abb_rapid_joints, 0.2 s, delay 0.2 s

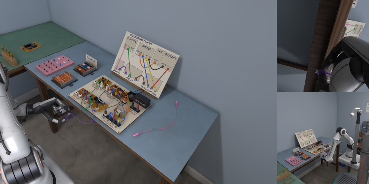R joints -73 35 122 -101 98 58, 394 241 790, 32 -86 -40, 95 31 10, 0, tips 24 52 154, 26 80 156, 9 64 89, -15 61 80, -31 59 72. Torso joints 412. Base. Camera 10 -487 1719, 62 42 -66, 63 -77 11
MoveAbsJ [-72.9,35.5,122.3,-101.2,97.7,57.6], vmax, fine, tool0;
g_MoveTo 0.0;
Set_thumb [24.1,51.6,153.8];
Set_index [25.9,79.8,156.0];
Set_middle [9.3,63.7,89.4];
Set_ring [-14.6,60.9,79.5];
Set_little [-31.4,59.4,72.0];
Set_torso [412.0];
Set_base [0.0,0.0,0.0];

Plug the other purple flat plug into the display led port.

MoveAbsJ [-70.9,21.9,121.1,-101.6,100.8,43.5], vmax, fine, tool0;
Set_thumb [25.5,64.5,147.9];
Set_index [28.1,68.0,150.5];
Set_middle [9.4,63.9,89.4];
Set_ring [-14.9,61.3,79.3];
Set_little [-30.8,59.4,71.9];
